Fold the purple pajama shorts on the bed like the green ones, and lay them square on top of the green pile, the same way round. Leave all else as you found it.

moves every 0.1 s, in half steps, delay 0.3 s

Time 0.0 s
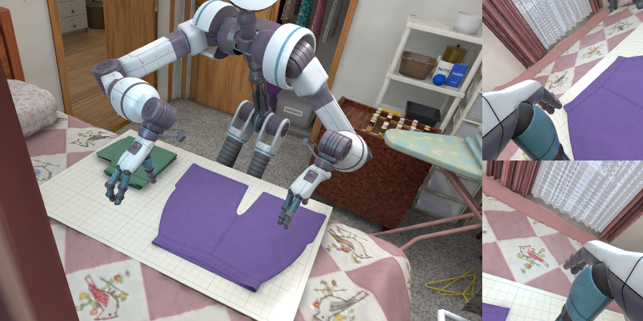C535 R443683464500600500439500421119t521486652i530630654m506630655e391643579 L572687463500600499562501579119t521513652i530370654m506370654e650685562

hold
E492499
E470496
E438492
E404487
E376483
E357480
E350480
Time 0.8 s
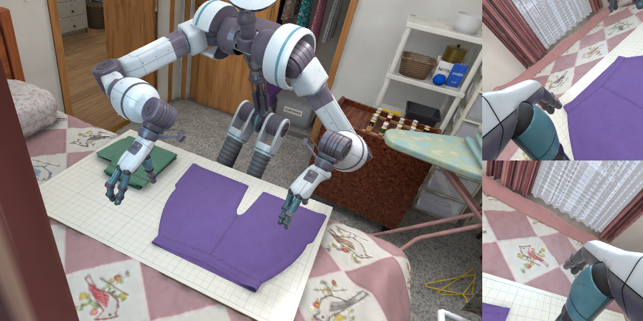C535 R443683464500600500439500421119t521486652i530630654m506630655e391643579 L572687463500600499562501579119t521513652i530370654m506370654e650685562

E356481
E374483
E402487
E438491
hold
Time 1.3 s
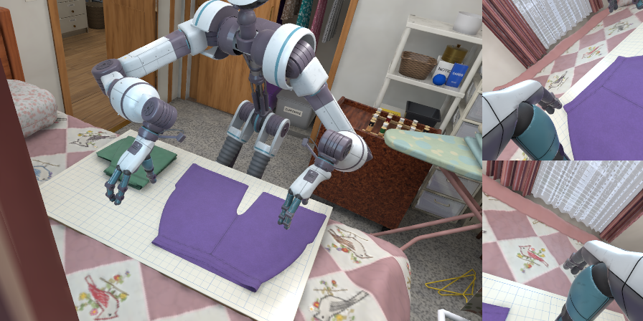C535 R443683464500600500439500421119t521486652i530630654m506630655e391643579 L572687463500600499562501579119t521513652i530370654m506370654e650685562

hold
hold
hold
hold
hold
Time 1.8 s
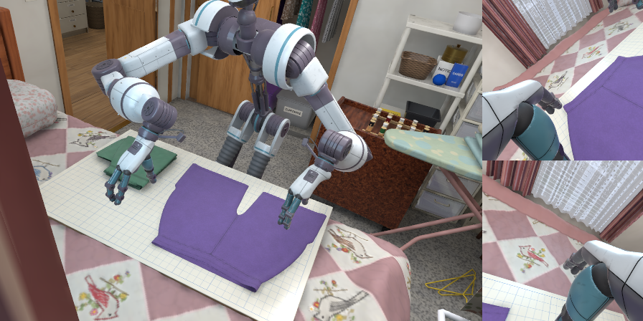C535 R443683464500600500439500421119t521486652i530630654m506630655e391643579 L572687463500600499562501579119t521513652i530370654m506370654e650685562

R497500501 L496500500
R493502501500502500500 L491502500500502500500t500499500
R486504502t500501500i500499500m500499500 L483504498502504501500i500501500m500501500
R480506504500504500500m500498500 L475504497502506501500m500502500
R473508505500506500500t500504501i500497501m500497500 L467506495502508501500i500501500
R468508506502508501500t500502501i500498501 L460508496504508502500t500498501i500502501m500502500
R463510507502508501500 L452508494504510502500m500502500
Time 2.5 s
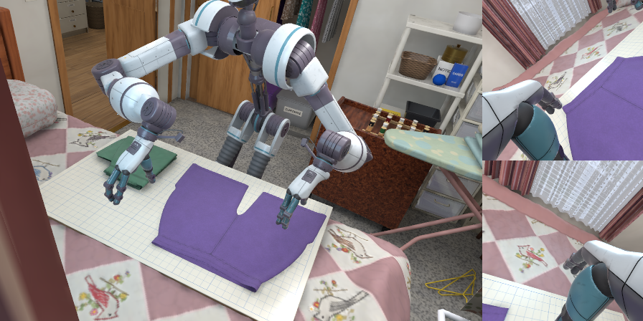C535 R441684464500600500439500421119t521487652i530629654m506630655e391643580 L570687463500600500563500578119t521512652i530371654m506370654e650685561

R459512507500510500500t500502500i500498500m500498500 L445510493504512502500t500497501i500503501
R454514508500510500500t500504501i500499500m500499500 L437510491503514504500t500496501i500501500
R448514510502512501500t500509502i500497501m500498500 L432512493505514504500t500492502i500503501m500502500
R444514510502512501500t500501500i500498500m500497500 L426512492505516504500t500498500i500501500m500503500
R441516511502512501500t500503501i500497501m500498501 L422514491505518504500t500499500m500501500e468504442
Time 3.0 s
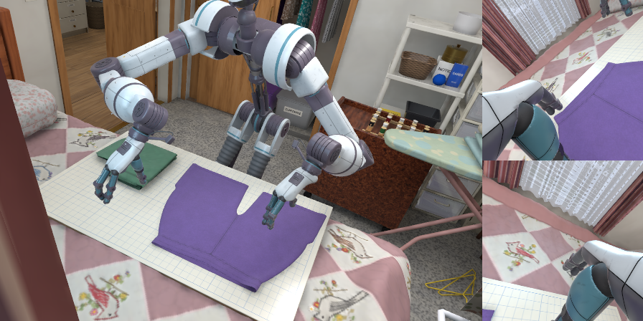C535 R433686466500600501433500426116t521490653i530625655m506627654e389643583 L559690462499600503569499572117t522511653i530374655m506373654e648684552

R437518511502514501500t500511501i500492501m500496500 L418514491505518504500t500492501i500506501m500503500e462506441
R437518511502516501500t500501499i500505498m500497500 L413514491505518504500t500500499i500496498m500503500e457506439
R434518512502516501500i500505498m500496500 L411516490506520505500t500499499i500495498m500505500e450508438
R430520515502516501500t500497498i500506497m500495500 L408518488506520505500t500500499i500494497m500505500
R427520513501516503500t500502500i500500498e490508524 L405516489506520505500t500497500i500500498m500505500
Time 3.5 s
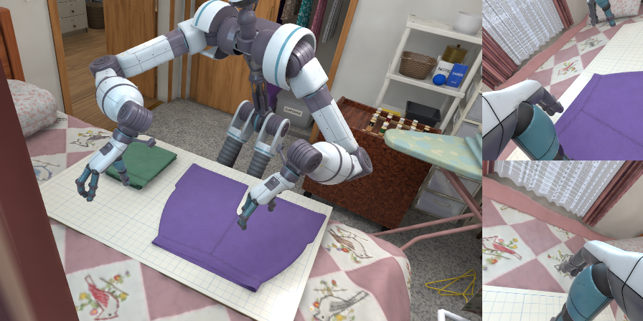C535 R418690469500600502425501434102t522498655i530618657m506623655e385643589 L539693460497600507579498561105t522504654i530382657m506376654e641684537

R427518513499516502500t500504500i500496498m500496500 L402516490506520505500t500496500i500504498m500505500
R426520515502516501500t500502500m500500499 L401516489506522505500t500498500m500501500
R424518514502516501500t500508501i500500501m500497500 L399516488506522505500t500492500i500501500m500503500
R427520513502516501500t500501500i500499500m500499500 L399518488505522507500t499500500m500502500e408520459
R427522513501516503500t500503500i500496500m500495501 L400518491505520507500t499498500i500504500m500505500
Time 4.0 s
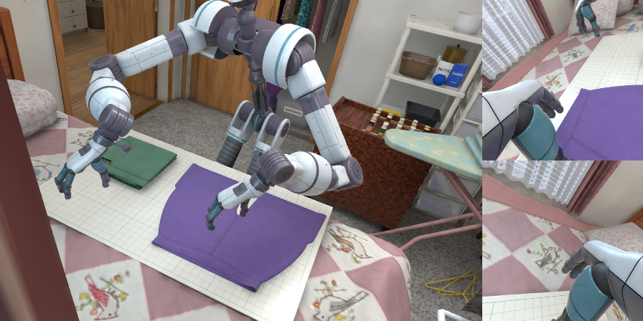C535 R399695472499600503416501445096t522500653i530617655m506617655e383645594 L515698458496599514589497545097t522500653i529383655m506383654e626686519

R426520515501516503500t500502499i500493499m500495500 L400518491506520505500t500496500i500504500m500505500
R426520515502516501500i500497500m500495500 L402516490506520505500t500497500i500504500m500505500
R427520513502516501500t500504500i500497500m500495500 L402516490506520505500t500497500i500504500m500505500
R429520512501516503500t499505500i500496500m500495500 L405518489505520504500t500497500m500505500
R432518511501516503500t499505500m500495500e501506503 L410516489505520504500i500504500m500505500
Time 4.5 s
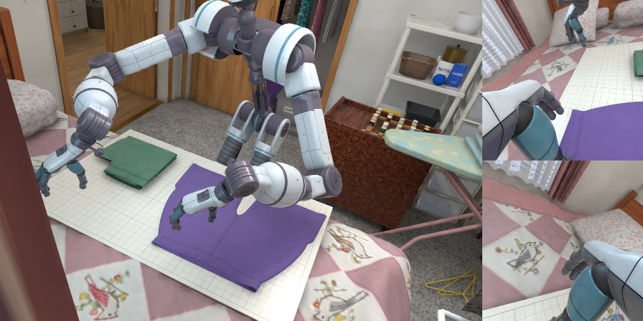C535 R380701476499600506409502458086t522505653i529612655m506612655e381644598 L488702455496598521596498527087t521495654i529387655m506389654e602689507

R434516512499516502500t500504500i500496500m500495500e502506501 L413516491505518504500t500497500i500504500m500505500
R438516512499514502500t500504500i500496500m500496500e502502501 L415514492505518504500t500497500i500504500
R440516513501512503500t500504500i500496500m500496500e501498498 L417512493505518504500t500497500i500504500m500504500
R444518510502512501500t500504500i500496500e503500495 L424512492505516504500t500496500i501504500
R446516509502512501500i500498500 L430514492503514504500t500496500i501504500m500503500
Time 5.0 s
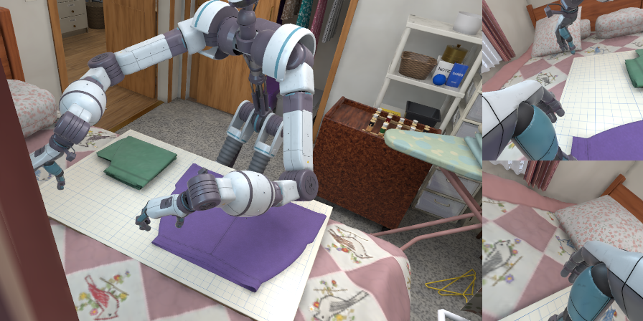C535 R361706479500600507404502472073t521511653i529606655m506604655e381645599 L464707452497596527600501508076t521491653i529393655m506397654e578689499

R451510509501512503500t501511499i500493499m500495499 L435510492503512504500t500496500i500505500
R457510510501510503500t500501500i501498500m500497500 L441510493503512504500t500496500i500505500m500502500
R462510508499508502500t500501500i501498500 L449508495503510504500t500496500
R466508506500508500500t500504500i500496500m500497500 L455508496501510503500t500497500i500503500m500502500
R471506504500506500500t499500500i500499500m500499500 L463506498501508503500t501489499i500508499m500505499
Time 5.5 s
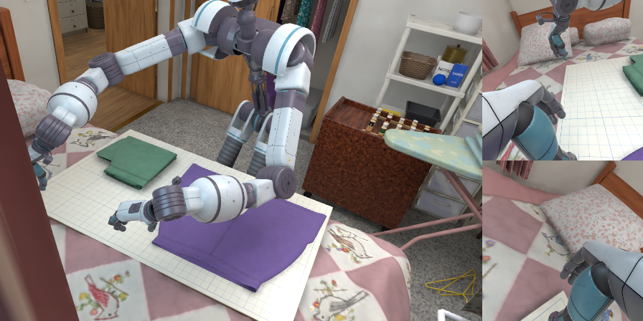C535 R346710481500600508401501483061t522518653i529600655m506599654e381644597 L444710450499595532600503493065t521486653i530400655m506401654e556684494

R479506503499504502500t500499500i500499500e498490495 L470504497501506503500t500499500i500501500m500501500
R485504504501504503500e495484496 L481504497t500501500i500498500
R490500502e495484496 L487500498500502500500
Re496492498 L496502500
hold
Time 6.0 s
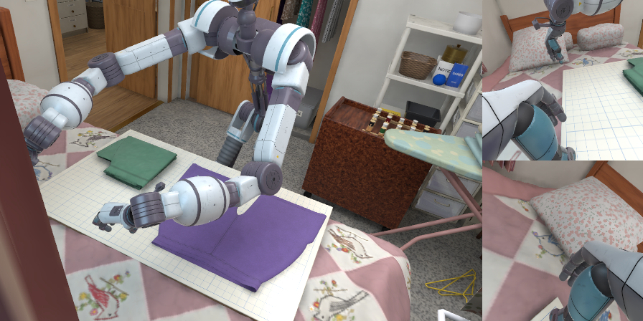C535 R338712483500600508401501490055t521521653i530596654m506596655e382643595 L433712449500594534599506485050t522477653i530407654m506405654e544680492

hold
hold
L500500500
B499499504
B497497512
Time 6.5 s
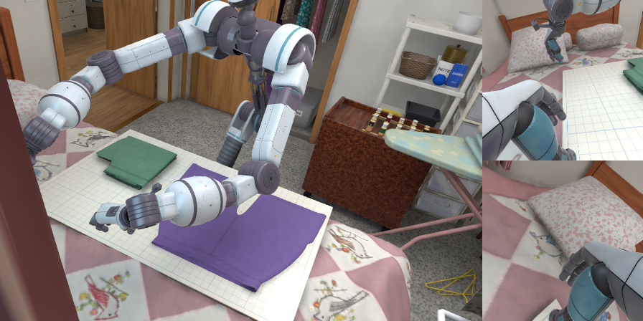C535 R337712483500600509400501491056t521520653i530596654m506596655e381641595 L431712449500594534599506484057t522480653i530404655m506404654e542679492

B495495522
B493493530
B491491538
B489489546
B487487554
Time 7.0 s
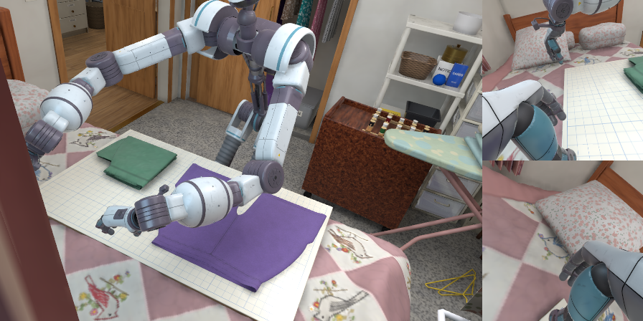C535 R342713477500600509401501486056t521520653i530596654m506596655e382641591 L438713447499594534599506488057t522480653i530404655m506404654e546679494

B485485561
B484484567
B483483572
B483482576
B482480580
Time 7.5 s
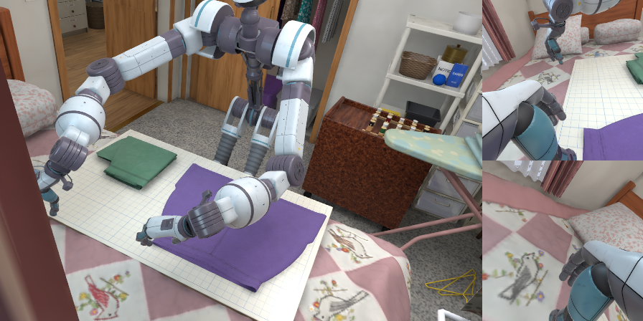C535 R372712452498600509405501468056t521520653i530596654m506596655e389641573 L472713441492594533600506508057t522480653i530404655m506404654e567679506

B481479582
B481479584
B481479585
B481479585
B481480584
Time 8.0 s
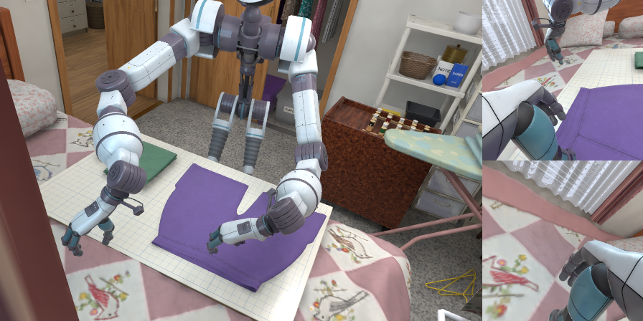C535 R425713426495600508418501442056t522520653i530596654m506596655e405641548 L523713444483594530593506536057t522480653i530404655m506404654e596679533

B481480582
B482481579
B483482574
B484483569
B485485564
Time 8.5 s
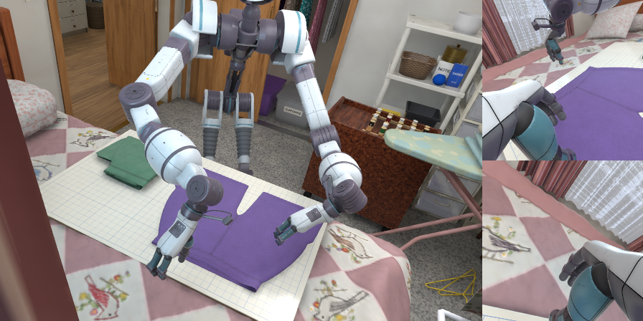C535 R486712417493600506440501420056t522520653i530596654m506596655e431641526 L575712463474594523578506562057t522480653i530404655m506404654e617679570

B486486558
B488488551
B490490543
B492492535
B494494526
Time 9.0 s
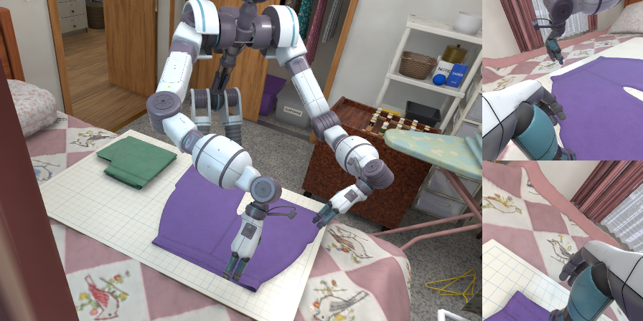C535 R534712422492600504460501408056t522520653i530596654m506596655e456641516 L609712489470594516561506579057t522480653i530404655m506404654e625679604

B496496518
B498498509
hold
hold
hold
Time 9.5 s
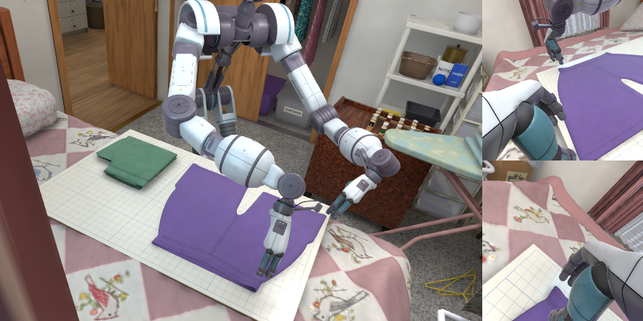C535 R554712428491600503470500405056t522520653i530596654m506596655e469641513 L622712502468594513553506585057t522480653i530404655m506404654e626679620

hold
hold
R498502500 L496504500
R494508500500502500500 L490508499
R488516499498506500500 L484514497
R486520499498506502500 L480518497498502500500
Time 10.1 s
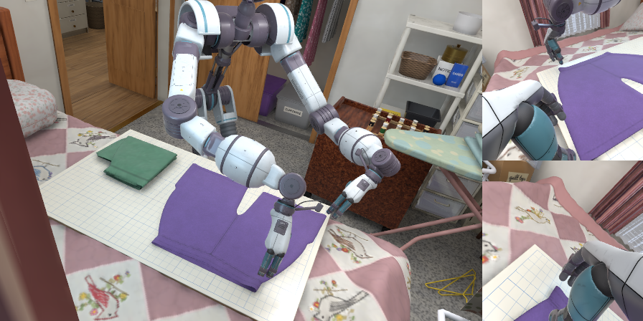C535 R555712428492600503470501405056t522520653i530596654m506596655e469641512 L622712502468594513553506585057t522480653i530404655m506404654e626679621

R484524499498506502500 L474524496
R482528499496508500500 L472528496498500502500
R482532501496508500500 L472532494498500502500
R482534501498508502500e500504502 L474534496498502500500
R486534499498506502500e504494498 L478534497498502500500
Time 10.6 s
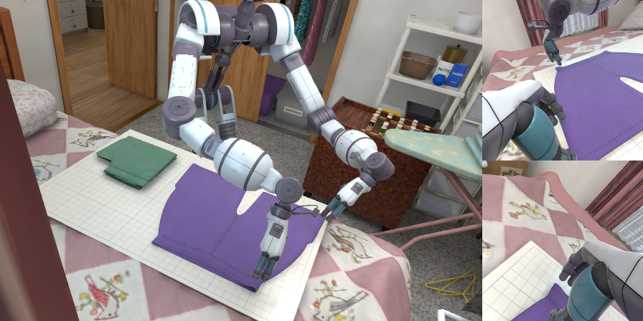C535 R551717428491600502466499406056t522520653i530596654m506596655e468642513 L617717502468594513553507584057t522480653i530404655m506404654e623681621

R490534497498506500500e506498500 L484534497
R494534500 L492532500
R498532500 L498532500
R500526500 L500526500
R500522500 L498522500
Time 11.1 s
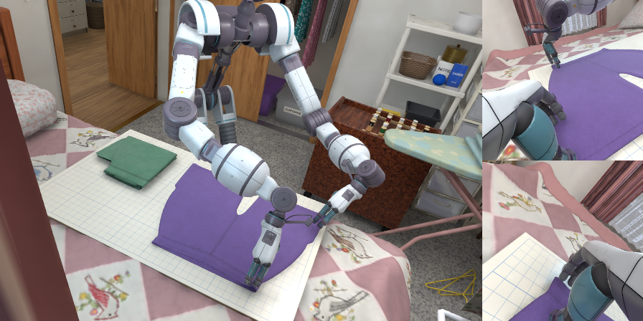C535 R547726428491600501460497409056t522520653i530596654m506596655e468644514 L611726501468594512554508584057t522480653i530404655m506404654e619685621

R500514500 L500516500
R500516500 L498518502t499500500
R500516500
L498518500m499500500
Rt501498501
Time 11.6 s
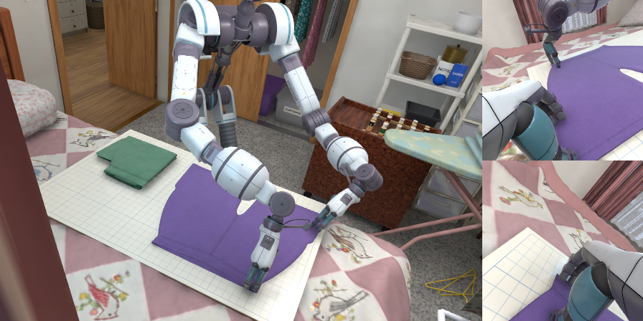C535 R547730428491600501460497409055t521520653i530596654m506596655e470646515 L612730501468594512554508584056t522480653i530404655m506403654e618685621

Rt501497501 Lt498501500
hold
R498514498502500502500t501496501 L498516500500500502500
R498512498504500500500 L498514500502502500500
R500510498506500498500 L498512500504502500500t498501501
R500510500506500498500t500500501i500499500m500498500 L498510500506502498500t498499501i500502500m500501501
R500510502504500498500t500504500i500498500m500499500 L498510498t499496500i500503500m500500501
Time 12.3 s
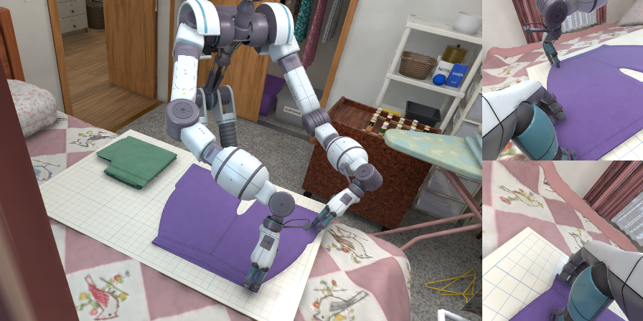C535 R547730428492600502460499409055t521521653i530596654m506596655e471646515 L612730501469594512554507584057t522480653i530404655m506403654e618685621

R502510504t501513498i500493499m500496499 L496510496t500486498i500509499m500504500
R502510506504500500500t501522495i500485498m500493498 L496510496504500500500t502476495i500515497m500508499
R502510506t502527493i500481497m500490498 L496510496t502473493i500518496m500510498
R502510504504500498500t502521494i500483497m500491498 L496510496t502480495i500514497m500510499
R504508506504500498500t501512497i500489498m500492499 L498508496504502500500t500491498m500509500
